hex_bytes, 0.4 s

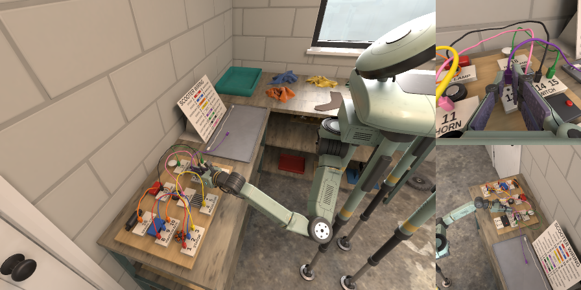R -144 724 668, -72 35 60, 64 1 77, 12. Base. Camera 812, -3 64 76, 100 5 0

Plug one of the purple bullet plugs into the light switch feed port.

7B47FE8147FC8057F4F07800800800
